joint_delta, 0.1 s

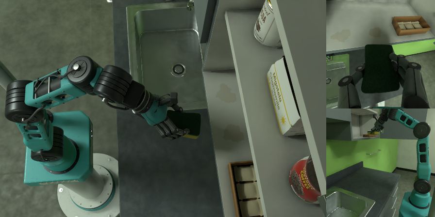R joints -1 3 65 32 60 62, 498 -95 1450, 71 -26 -66, -19 -97 17, 45, tips 0 -33 122, 19 25 123, 0 26 124, -19 27 125. Camera 421 -395 2296, 4 38 -92, 100 -9 0

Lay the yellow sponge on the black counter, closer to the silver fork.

R523477591463470548485t500505500i500500500m500495499r500497499
